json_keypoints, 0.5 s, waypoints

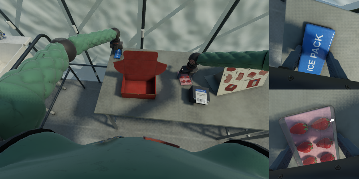R 744 -385 17, 0 0 -100, 12 -99 0, 96. L 994 213 15, 0 0 -100, -2 -100 0, 58. Base. Head 3 60. Camera 135 1 831, 49 3 -87, 6 -100 0
{"right": {"points": [744.6, -384.8, 137.5, 737.1, -327.1, 17.5, 751.5, -442.2, 17.4]}, "left": {"points": [994.4, 212.5, 135.4, 993.3, 174.0, 15.3, 995.1, 251.6, 15.5]}, "base": [0.0, 0.0, 0.000], "head": [0.056, 1.042]}

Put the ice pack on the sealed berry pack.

{"right": {"points": [740.4, -380.3, 184.7, 734.6, -323.3, 64.9, 745.3, -436.7, 64.6]}, "left": {"points": [994.6, 212.4, 134.7, 993.6, 175.3, 14.6, 995.3, 250.2, 14.9]}, "head": [0.054, 1.041]}
